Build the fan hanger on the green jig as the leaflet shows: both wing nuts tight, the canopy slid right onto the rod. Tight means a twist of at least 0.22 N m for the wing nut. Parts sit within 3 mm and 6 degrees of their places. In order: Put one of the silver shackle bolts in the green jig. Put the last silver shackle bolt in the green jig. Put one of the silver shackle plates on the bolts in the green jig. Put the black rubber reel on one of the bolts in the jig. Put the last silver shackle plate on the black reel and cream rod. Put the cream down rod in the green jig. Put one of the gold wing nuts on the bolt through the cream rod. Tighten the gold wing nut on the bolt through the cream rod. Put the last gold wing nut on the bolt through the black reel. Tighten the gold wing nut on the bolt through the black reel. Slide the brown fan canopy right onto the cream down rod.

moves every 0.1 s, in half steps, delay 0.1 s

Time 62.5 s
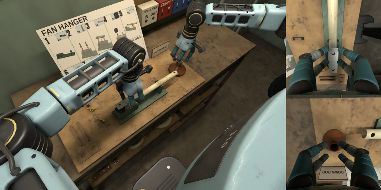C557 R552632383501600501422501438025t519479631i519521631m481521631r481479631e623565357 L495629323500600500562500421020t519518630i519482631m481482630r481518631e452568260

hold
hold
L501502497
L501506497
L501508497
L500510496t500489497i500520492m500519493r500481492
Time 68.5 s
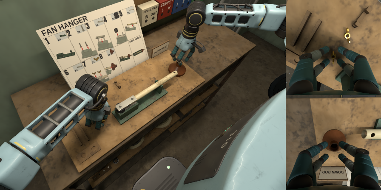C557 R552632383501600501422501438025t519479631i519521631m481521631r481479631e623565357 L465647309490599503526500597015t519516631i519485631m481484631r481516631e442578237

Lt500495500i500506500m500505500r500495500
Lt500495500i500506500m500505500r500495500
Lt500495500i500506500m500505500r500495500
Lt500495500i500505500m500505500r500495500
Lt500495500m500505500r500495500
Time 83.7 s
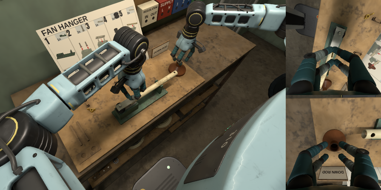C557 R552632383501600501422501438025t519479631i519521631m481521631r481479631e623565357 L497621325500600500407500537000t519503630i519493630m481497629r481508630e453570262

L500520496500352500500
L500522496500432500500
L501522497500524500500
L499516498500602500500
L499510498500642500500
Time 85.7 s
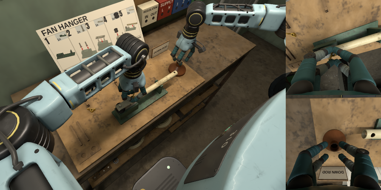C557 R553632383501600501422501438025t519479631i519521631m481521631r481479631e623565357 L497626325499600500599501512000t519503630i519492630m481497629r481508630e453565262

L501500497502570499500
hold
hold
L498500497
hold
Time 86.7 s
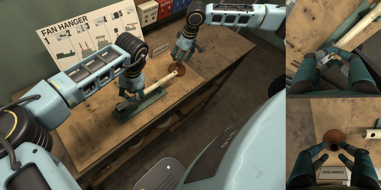C557 R552632383501600501422501438025t519479631i519521631m481521631r481479631e623565357 L497624325500600500600500507000t519503630i519492630m481497629r481508630e453565262

L500478496500340500500t500490495i500517491m500515491r500484492
L500482496500336500500
L500490496500336500500
L500494496500336500500
L499498498500336500500
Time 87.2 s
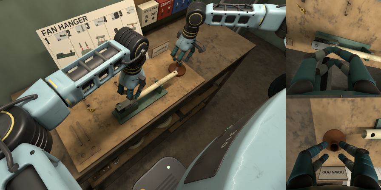C557 R553632383501600501422501438025t519479631i519521631m481521631r481479631e623565357 L497621325500600500541500591000t519503630i519493630m481497629r481508630e453565262

L499498498500336500500
L501500497500336500500
L500500496500336500500
L500500496500336500500
L500498496500336500500
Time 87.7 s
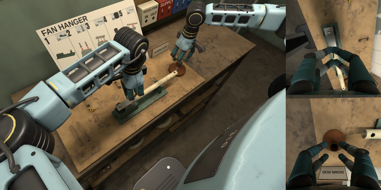C557 R553632383501600501422501438025t519479631i519521631m481521631r481479631e623565357 L497621325500600500439500579000t519503630i519493630m481497629r481508630e453567262

L501502497500336500500
L501508497500336500500
L501516497500336500500
L499520498500352500500
L499522498500432500500
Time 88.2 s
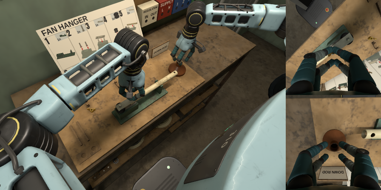C557 R553632383501600501422501438025t519479631i519521631m481521631r481479631e623565357 L497623325500600500401500484000t519503630i519493630m481497629r481508630e454570262

L501522497500526500500
L500516496502602499500
L500510496502642499500
L498504497500656500500
L499500498500662500500
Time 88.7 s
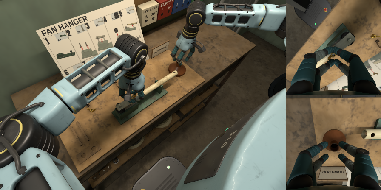C557 R552632383501600501422501438025t519479631i519521631m481521631r481479631e623565357 L497626325500600500405500532000t519503630i519493630m481497629r481508630e453570261

L501500497500662500500
L501500497500664500500
L500500496500664500500
L500498496500664500500
L500498496500664500500
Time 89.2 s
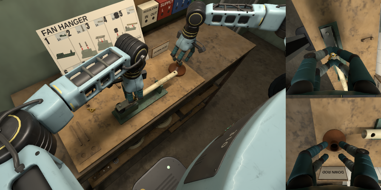C557 R553632383501600501422501438025t519479631i519521631m481521631r481479631e623565357 L497626325500600500483500599000t519503630i519493630m481497629r481508630e453568262

L500500496500664500500
L499500498500664500500
L499500498500664500500
L499500498502664499500
L500500496502664499500
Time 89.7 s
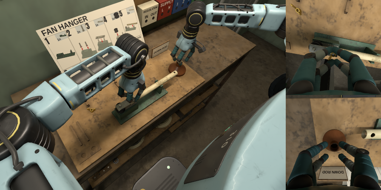C557 R553632383501600501422501438025t519479631i519521631m481521631r481479631e623565357 L497626325500600499579501561000t519503630i519493630m481497629r481508630e453566262

L500500496502664499500
L500498496500650500500
L499490498500568500500m500515492
L499482498500476500500
L499476498500398500500t500492496i500514493m500512493r500487493
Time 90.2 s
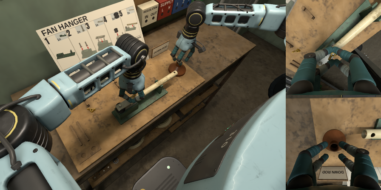C557 R552632383501600501422501438025t519479631i519521631m481521631r481479631e623565357 L497625325500600500600500494000t519503630i519493630m481497629r481508630e453564262

L500474496500358500500t500491496i500515493m500514493r500486493
L501478497500344500500t500490495i500517491m500515491r500484492
L501484497500338500500
L501490497500336500500
L501494497500336500500
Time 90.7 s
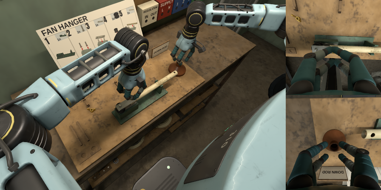C557 R553632383501600501422501438025t519479631i519521631m481521631r481479631e623565357 L497622325500600500560500580000t519503630i519493630m481497629r481508630e453564262

L500496496500336500500
L500498496500336500500
L498498497500336500500e499502498
L499498498500336500500
L499500498500336500500
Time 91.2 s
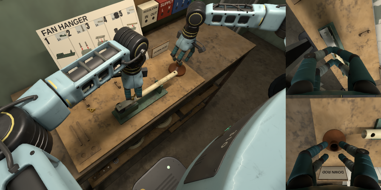C557 R552632383501600501422501438025t519479631i519521631m481521631r481479631e623565357 L497621325500600500457500590000t519503630i519493630m481497629r481508630e453565262

L501500497500336500500
L501504497500336500500
L501508497500336500500
L500514496500336500500
L500520496500352500500
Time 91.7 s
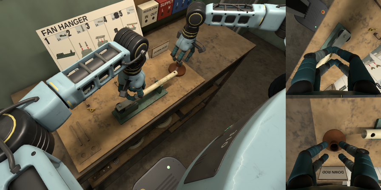C557 R553632383501600501422501438025t519479631i519521631m481521631r481479631e623565357 L497622325500600500400500504000t519503630i519493630m481497629r481508630e453567262

L501522497500432500500
L501522497500526500500
L501516497500602500500
L498510497500642500500
L498504497500656500500
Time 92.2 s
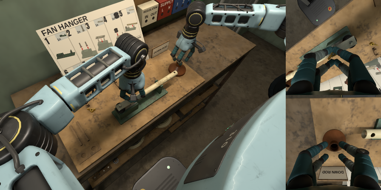C557 R553632383501600501422501438025t519479631i519521631m481521631r481479631e623565357 L497626325500600500401500511000t519503630i519493630m481497629r481508630e453569262

L498500497500662500500
L501500497500664500500
L501500497500664500500
L501500497500664500500
L501500497500664500500
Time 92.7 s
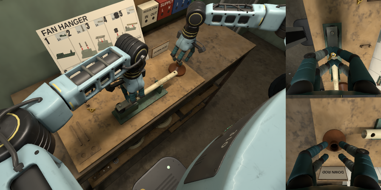C557 R552632383501600501422501438025t519479631i519521631m481521631r481479631e623565357 L497626325500600500462500593000t519503630i519493630m481497629r481508630e453567262

L500500496500664500500
L500500496500664500500
L500500496500664500500
L498500497502664499500
L499500498502664499500
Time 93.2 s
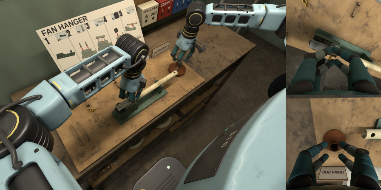C557 R553632383501600501422501438025t519479631i519521631m481521631r481479631e623565357 L497626325500600500564501577000t519503630i519493630m481497629r481508630e453565262

L499500498500664500500
L499500498500664500500
L501500497500656500500
L500500496500616500500
L500500496500570500500
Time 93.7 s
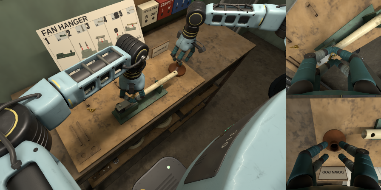C557 R553632383501600501422501438025t519479631i519521631m481521631r481479631e623565357 L497626325499600500599501485000t519503630i519493630m481497629r481508630e453564262

hold
Lt500492496i500514493m500512494r500487494
Lt500496498i500508496m500507497r500492497
Lt500497499i500507498m500505498r500494498
hold
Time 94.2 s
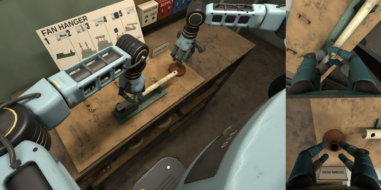C557 R553632383501600501422501438025t519479631i519521631m481521631r481479631e623565357 L497626325499600500596501471000t519504630i519492630m481497630r481509630e453564262

L499498498500492500500i500507497
L499492498500452500500t500496498
L499482498500406500500m500506497r500493497
L501476497502368499500t500495498i500508497m500507497r500492497
L501474497500348500500t500494497i500510495m500509495r500490495
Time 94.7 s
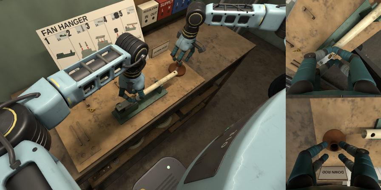C557 R552632383501600501422501438025t519479631i519521631m481521631r481479631e623565357 L497625325500600500600500508000t519504630i519492630m481497630r481509630e453563262

L501478497500340500500t500492496i500512494m500511494r500488494
L501482497500336500500t500491496i500514493m500513493r500487493
L501488497500336500500t500490495i500516492m500514492r500485492e501494502
L499494498500336500500t500489495i500517491m500516491r500483492
L499496498500336500500
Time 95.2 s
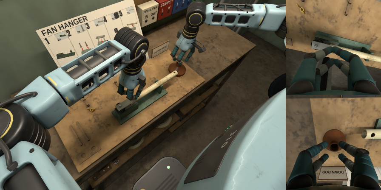C557 R553632383501600501422501438025t519479631i519521631m481521631r481479631e623565357 L497621325500600500541500591000t519503630i519492630m481497630r481508630e453563262

L500498496500336500500r500484492
L500498496500336500500
L500500496500336500500
L501500497500336500500
L501500497500336500500
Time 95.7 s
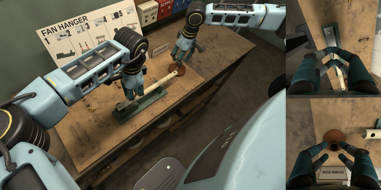C557 R553632383501600501422501438025t519479631i519521631m481521631r481479631e623565357 L497621325500600500439500579000t519503630i519492630m481497630r481508630e453563262

L501502497500336500500
L501508497500336500500
L501514497500336500500
L499520498500352500500
L498524497500432500500
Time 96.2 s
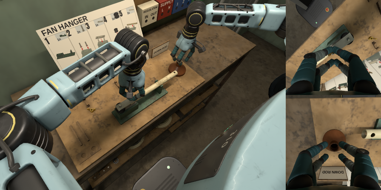C557 R553632383501600501422501438025t519479631i519521631m481521631r481479631e623565357 L497623325500600500401500484000t519503630i519492630m481497630r481508630e453566262

L500524496500526500500
L500516496500602500500
L499508498500642500500
L499502498500656500500
L499500498500662500500
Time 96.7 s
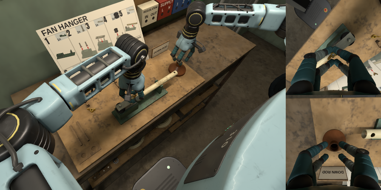C557 R552632383501600501422501438025t519479631i519521631m481521631r481479631e623565357 L497626325500600500405500532000t519503630i519492630m481497630r481508630e453567262

L501500497500664500500
L500500496500664500500
L500500496500664500500
L500500496500664500500
L500500496500664500500
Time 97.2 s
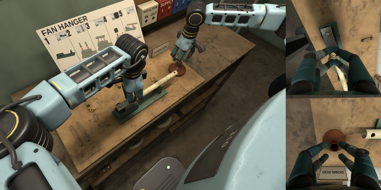C557 R553632383501600501422501438025t519479631i519521631m481521631r481479631e623565357 L497626325500600500483500599000t519503630i519492630m481497630r481508630e453565262

L501500497500664500500
L501500497500664500500
L501500497500664500500
L501500497500664500500
L498500497499664498500
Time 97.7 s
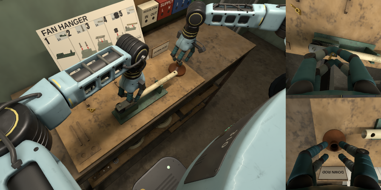C557 R553632383501600501422501438025t519479631i519521631m481521631r481479631e623565357 L497627325499600500579501561000t519503630i519492630m481497630r481508630e453564263

L498500497499664498500i500518491
L498498497499648498500
L499490498502568499500
L499482498502476499500
L501476497502398499500
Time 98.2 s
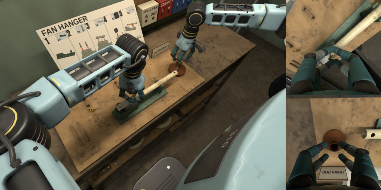C557 R552632383501600501422501438025t519479631i519521631m481521631r481479631e623565357 L497626325500600500600500494000t519503630i519492630m481497630r481508630e453563263

L500474496500358500500t500491495i500516492m500514492r500485492
L501478497500344500500t500490494i500518491m500516491r500483491e502492503
L501484497500338500500e502490503
L501490497500338500500
L500494496500336500500
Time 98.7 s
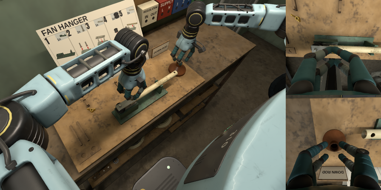C557 R553632383501600501422501438025t519479631i519521631m481521631r481479631e623565357 L497622325500600500560500580000t519503630i519493630m481497630r481508630e453561262

L498496497500336500500
L498498497500336500500
L499498498500336500500
L501498497500336500500
L501498497500336500500
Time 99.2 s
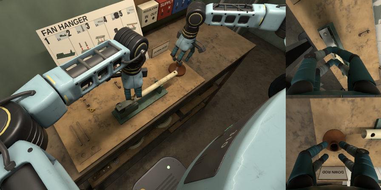C557 R552632383501600501422501438025t519479631i519521631m481521631r481479631e623565357 L497622325500600500457500590000t519503630i519493630m481497630r481508630e453562262

L501500497500336500500
L501504497500336500500
L501508497499336498500
L500516496500336500500
L498520497500352500500
